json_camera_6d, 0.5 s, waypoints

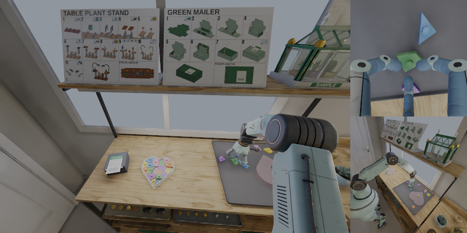R 407 282 780, 1 82 57, -68 42 -59, 28, tips 0 -21 132, 19 11 132, -20 11 132. Base. Camera 722, 0 -81 -58
{"arm": {"position": [0.407, 0.282, 0.780], "rotation": [0.729, 0.388, -0.564, -0.685, 0.423, -0.594], "gripper": 0.028, "thumb": [0.000, -0.021, 0.132], "index": [0.019, 0.011, 0.132], "middle": [-0.020, 0.011, 0.132]}, "base": [0.000, 0.000, 0.000]}

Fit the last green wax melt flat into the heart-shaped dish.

{"arm": {"position": [0.407, 0.302, 0.792], "rotation": [0.733, 0.386, -0.560, -0.680, 0.426, -0.597], "gripper": 0.014, "thumb": [0.000, -0.015, 0.132], "index": [0.012, 0.007, 0.132], "middle": [-0.012, 0.008, 0.132]}, "base": [0.000, 0.000, 0.000]}
